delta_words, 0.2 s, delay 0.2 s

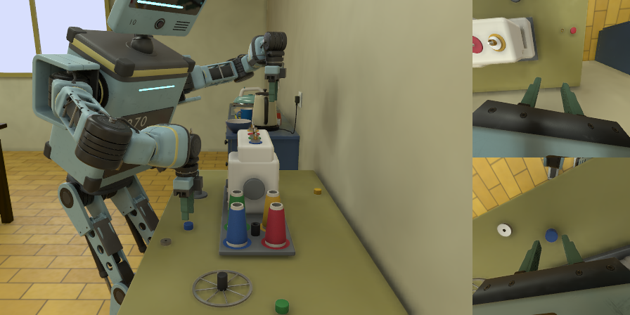R -143 465 1052, 0 100 0, 17 0 99, 42. L 142 171 1465, 0 100 0, 29 0 96, 40. Base. Camera 517, 0 27 96, 100 0 0

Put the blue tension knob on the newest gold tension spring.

R down 6 tipaway 0 L right 0 B500500500
